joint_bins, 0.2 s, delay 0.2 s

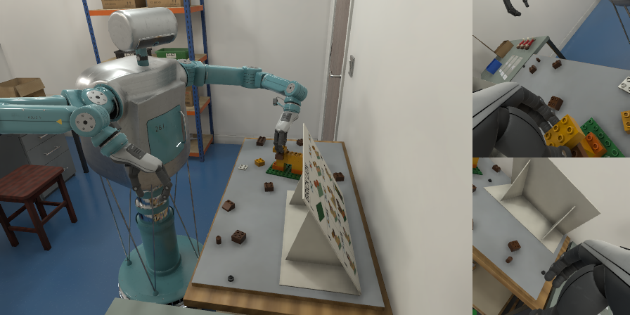R joints 59 110 -45 137 91 -50 21, 373 -370 226, 0 0 -100, 97 26 0, 43, tips 15 18 125, 21 76 125, 4 76 125. L joints 85 48 -79 83 114 -70 -63, 524 204 119, 0 -2 -100, 1 100 -2, 29, tips 16 -25 124, 22 -69 125, 5 -69 126. Torso joints 270. Base. Camera 856 -856 659, -40 79 -47, 90 43 -4

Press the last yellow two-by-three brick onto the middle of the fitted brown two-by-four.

128 128 128 128 128 128 128 115 128 128 128 128 128 128 128 128 128 133 131 129 140 123 133 151 106 128 131 128 128 125 128 128 125 128 128 128 128 128
